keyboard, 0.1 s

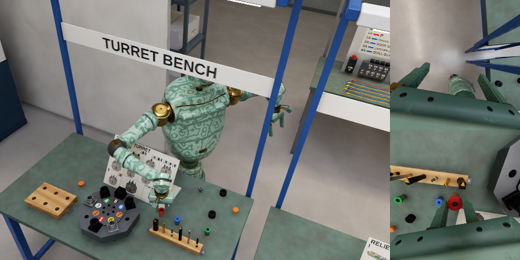R -72 1344 1032, 0 100 0, -100 0 6, 32. L 557 1181 1514, 25 94 -21, -67 1 -74, 110. Base. Camera 1511, 4 63 78, 100 -7 0

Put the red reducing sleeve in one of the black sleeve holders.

R> a23 r4 s4 x10
